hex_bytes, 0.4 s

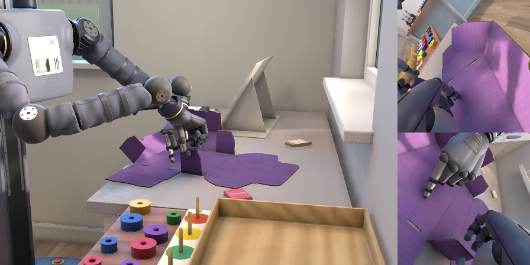R -12 381 1307, 29 95 -15, 45 0 89, 17, tips 17 24 107, 17 68 107, 7 43 74, -10 40 66, -21 39 60. L -66 423 1457, 19 98 -6, 28 0 96, 64, tips 10 7 124, 11 -97 126, 6 -45 62, -10 -43 56, -22 -42 51. Base. Camera 436, 0 24 97, 100 0 0

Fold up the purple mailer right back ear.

7FC7EF8057FF7D57FCE567FE81C80A8097C680A8007FF80B7F38007FF7FB7FD8058008008008008008007D5800800800800800800800800800800800800800800800800800800
